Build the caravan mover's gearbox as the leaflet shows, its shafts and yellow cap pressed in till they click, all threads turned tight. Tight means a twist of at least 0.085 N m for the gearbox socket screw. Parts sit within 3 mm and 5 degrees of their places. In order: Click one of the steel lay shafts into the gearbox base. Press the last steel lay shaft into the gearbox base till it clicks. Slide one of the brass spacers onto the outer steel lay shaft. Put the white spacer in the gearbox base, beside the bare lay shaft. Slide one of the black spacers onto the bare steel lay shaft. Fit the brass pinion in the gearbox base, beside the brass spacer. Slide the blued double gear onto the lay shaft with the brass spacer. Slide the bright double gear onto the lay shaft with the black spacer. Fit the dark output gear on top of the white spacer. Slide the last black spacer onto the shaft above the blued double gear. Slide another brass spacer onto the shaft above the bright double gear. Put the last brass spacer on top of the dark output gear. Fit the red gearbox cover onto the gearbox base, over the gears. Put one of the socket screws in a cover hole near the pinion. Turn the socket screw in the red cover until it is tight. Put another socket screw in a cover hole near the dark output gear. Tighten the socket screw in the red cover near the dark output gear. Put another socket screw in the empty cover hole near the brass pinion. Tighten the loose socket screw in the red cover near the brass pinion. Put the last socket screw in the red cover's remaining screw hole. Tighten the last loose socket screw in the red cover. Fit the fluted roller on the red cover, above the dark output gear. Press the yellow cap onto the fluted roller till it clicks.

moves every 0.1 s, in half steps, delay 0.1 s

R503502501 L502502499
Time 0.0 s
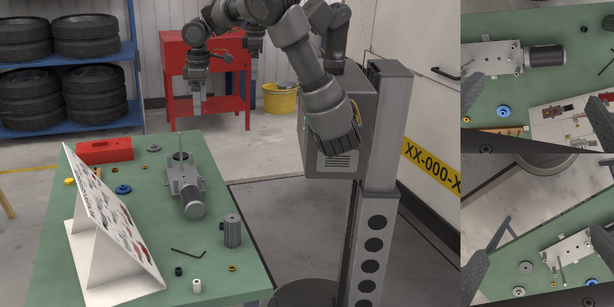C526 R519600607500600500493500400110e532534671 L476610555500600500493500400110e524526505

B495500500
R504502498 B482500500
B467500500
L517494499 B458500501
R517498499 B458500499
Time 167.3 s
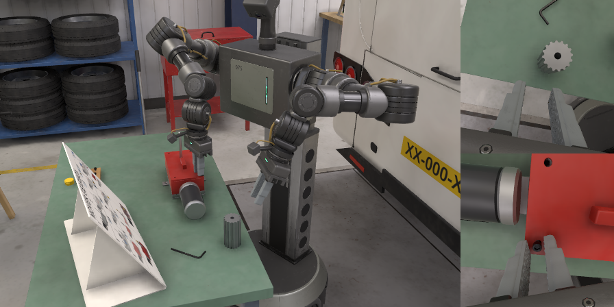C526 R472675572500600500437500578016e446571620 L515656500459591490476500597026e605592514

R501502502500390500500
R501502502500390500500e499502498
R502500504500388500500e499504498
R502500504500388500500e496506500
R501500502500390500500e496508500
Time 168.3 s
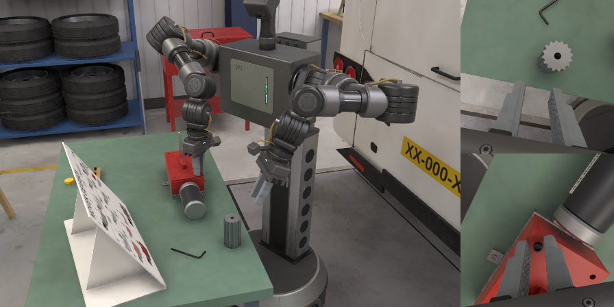C526 R472675572500600500459500409016e446570620 L515656500459591490476500597026e605592514

R501502502500388500500e497508497
R502502504500388500500
R501500502500404500483
R501500502500480500500
R503500501500562500500
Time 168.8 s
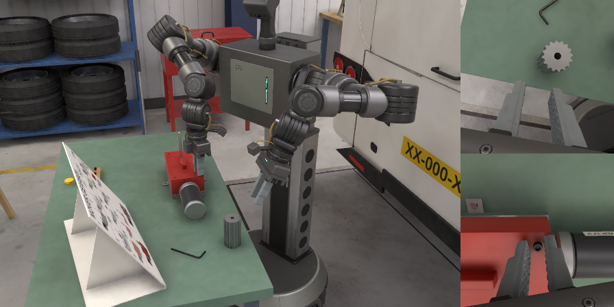C526 R471675572500600500547500412015e447569620 L515656500459591490476500597026e605592514

R501502502500604500500
R501502502500610500500
R502502504500612500500
R502502504500612500500
R502502504500612500500
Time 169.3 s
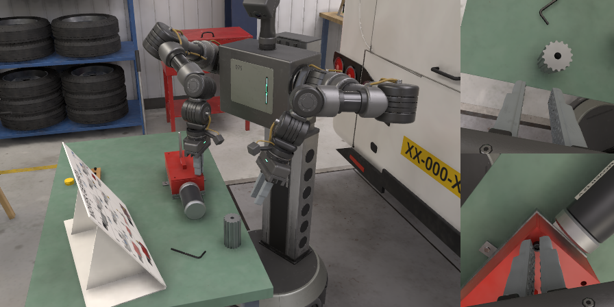C526 R471674572500600500456500410007e443575620 L515656500459591490476500597026e605592514

R502502504500610500500
R502502504500610500500
R502502504500610500500e488526497
R502502504500610500500
R502504504500612500500
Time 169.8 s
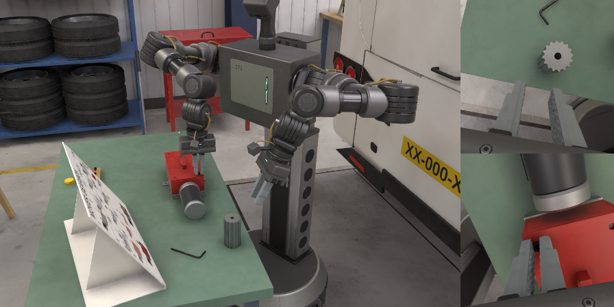C526 R471674572500600500400500490007e439582619 L515656500459591490476500597026e605592514

R502504504500610500500e496510500
R502504504500612500500
R502504504500612500500e502500499
R502504504500612500500
R502504504500610500500e504500498
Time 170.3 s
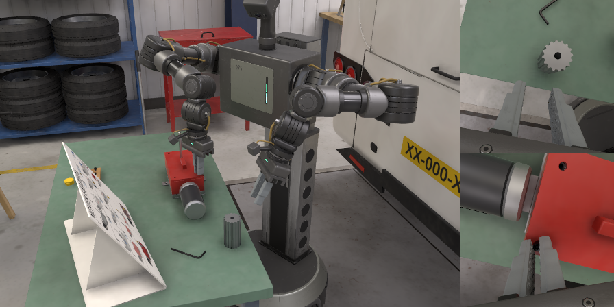C526 R471674572500600500440500580007e437584619 L515656500459591490476500597026e605592514

R502504504500610500500
R502504504500610500500e501504497
R502504504500612500500e501504497
R502504504500610500500e502500499
R502504504500610500500e500502500
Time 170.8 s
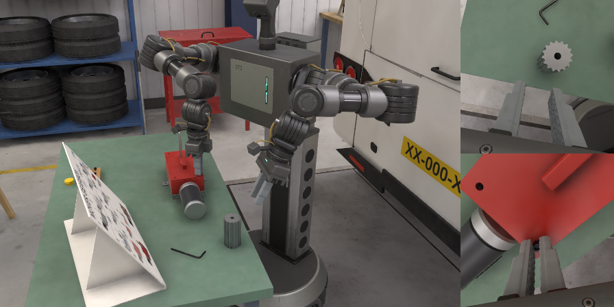C526 R471675572499600500537500593007e438584619 L515656500459591490476500597026e605592514

R502504504500610500500e501506497
R502504504499610498500e499506498
R502504504499610498500
R501504502500604500500e499506498
R501504502502566499500
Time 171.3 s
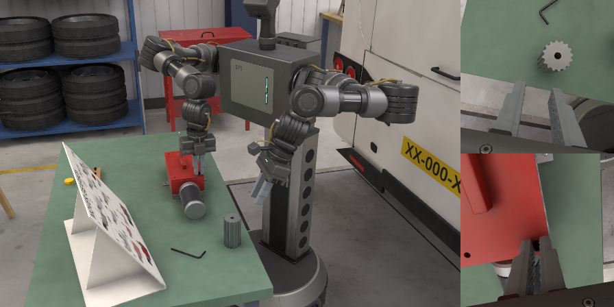C526 R471675572500600500598500517007e437585619 L515656500459591490476500597026e605592514

R501504502500524500500
hold
hold
R501502502500500500500
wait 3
R501502502500452500510
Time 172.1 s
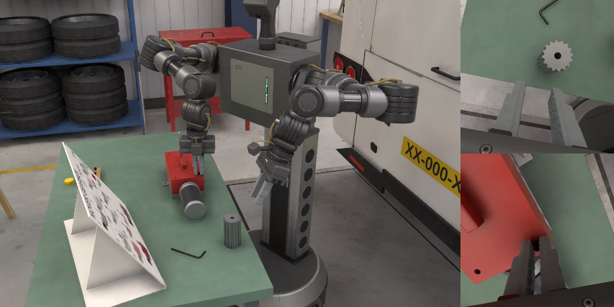C526 R471675572500600500600500497007e437584619 L515656500459591490476500597026e605592514

R501504502500408500500
R502504504500390500500e512478501
R503500501500390500500
R503500501500390500500
R501500502500388500500e516476501
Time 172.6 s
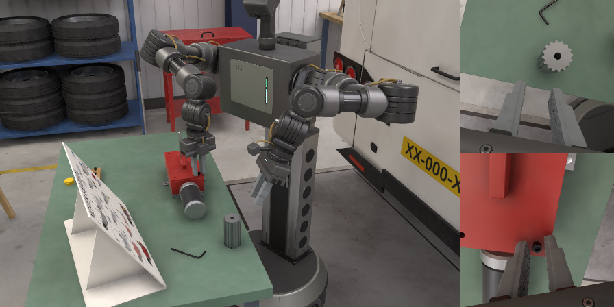C526 R471675572500600500576500565017e440580619 L515656500459591490476500597026e605592514

R501500502500388500500
R501500502500388500500
R502502504499388498500e516478501
R502502504499390498500
R501500502500390500500e508492498
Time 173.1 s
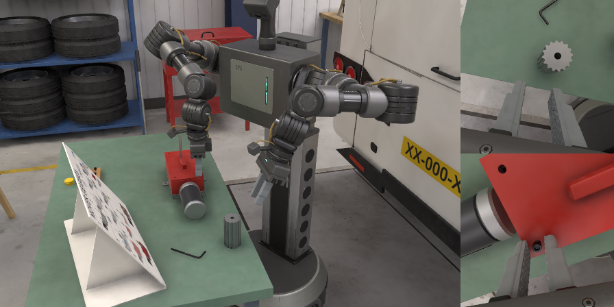C526 R471675572500600500483500599017e445573620 L515656500459591490476500597026e605592514

R501500502498390501500
R501500502500390500500e497506499
R501500502500388500500
R501502502500390500500e497506499
R501500502500390500500e495508498
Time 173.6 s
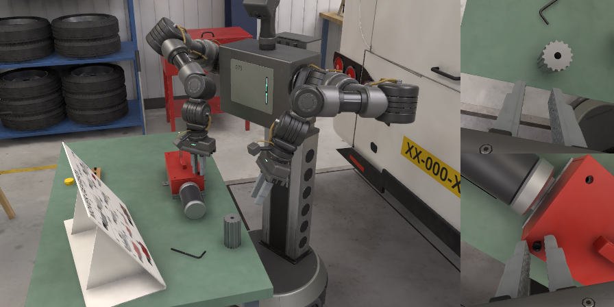C526 R471675572500600500407500537017e446571620 L515656500459591490476500597026e605592514

R501502502500390500500
R501502502499390498500e495508498
R502500504500388500500e493508499
R501502502500390500500e497508497
R503500501500388500500
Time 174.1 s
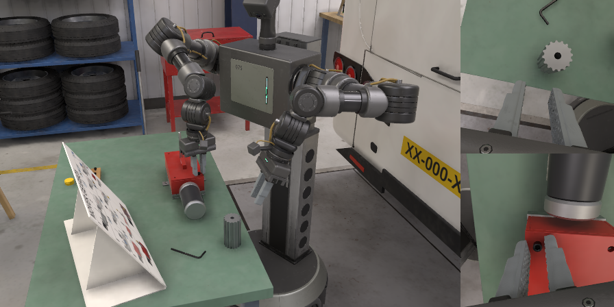C526 R471675572500600500419500441017e446571620 L515656500459591490476500597026e605592514

R503500501500388500500e500502500
R501500502500390500500e493510499
R501502502500390500500
R501502502500388500500e508494498
R502502504500404500482
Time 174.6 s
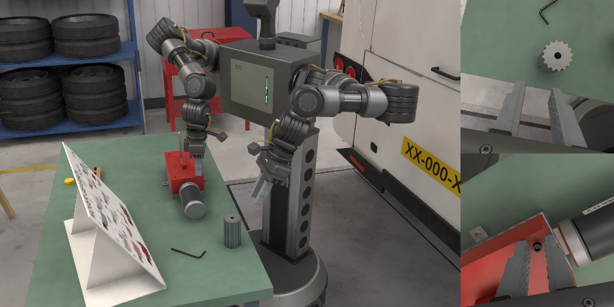C526 R471675572500600500509500400017e447570620 L515656500459591490476500597026e605592514

R503500503500480500500
R501500502500562500500
R501502502500602500500
R501502502500612500500
R501502502500612500500
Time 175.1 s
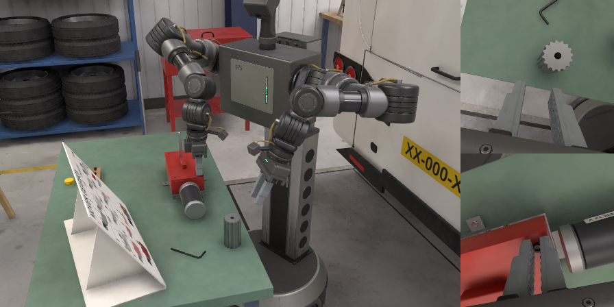C526 R472675572500600500506500400008e445572620 L515656500459591490476500597026e605592514

R499502503500610500500e482524499
R499502503500610500500
R500502504500610500500
R502502504500610500500
R502502504500610500500
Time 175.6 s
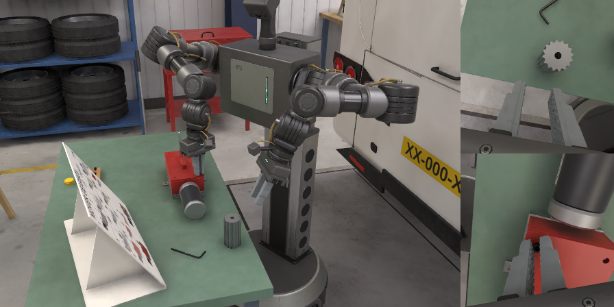C526 R472675572500600500418500443008e440578619 L515656500459591490476500597026e605592514

R502502504500610500500
R502502504500610500500
R502502504500612500500e497514497
R502502504500610500500e501504497
R502502504500610500500e504498498
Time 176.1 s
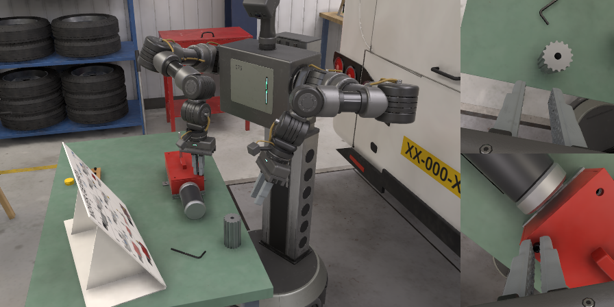C526 R471675572500600500409500540008e437585619 L515656500459591490476500597026e605592514

R502502504502610499500e503506497
R502502504502610499500e503506497
R503502503500610500500e501504497
R503502503500612500500e501506497
R503502503500610500500e503506497
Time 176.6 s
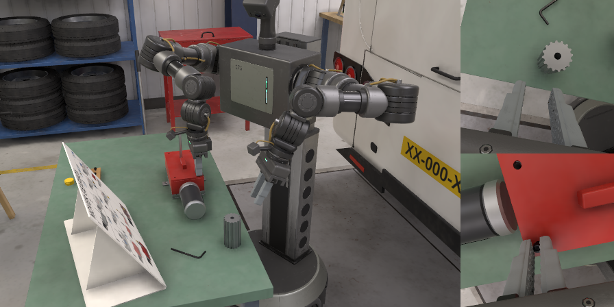C526 R471675572500600500487500599008e437584619 L514656500459591490476500597026e605592514

R503502503500610500500e499508498
R503502503500610500500e500500500
R503502503500610500500e502500499
R503502501500610500500e502500499
R503502501500612500500
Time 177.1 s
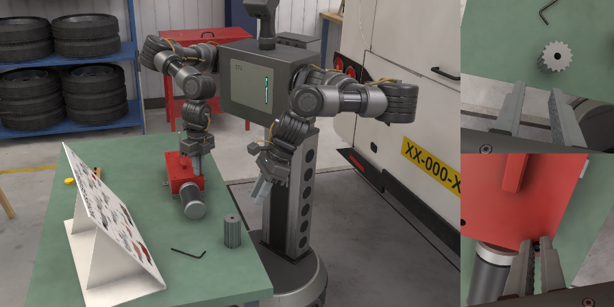C526 R471675572500600500578500563008e438584619 L515656500459591490476500597026e605592514

R503502501500600500510e495514498
R503502501499552498509
R503502501499496498500
R501502502500468500500
R501500502500462500500e507486501
